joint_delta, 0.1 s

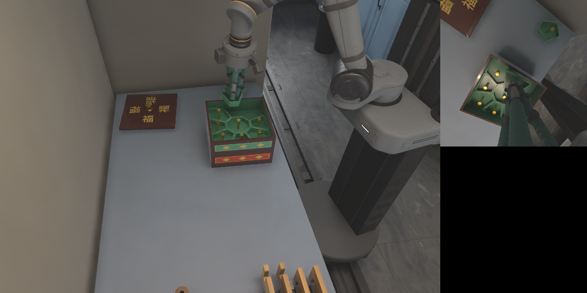R joints -15 52 16 113 -20 54 -21, 472 -179 174, 3 -11 -99, -45 -89 8, 12. Torso joints 742. Base. Camera 792 654 856, -22 -65 -73, -95 31 0

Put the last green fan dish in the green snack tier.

R497512492523500488505497 B500500500
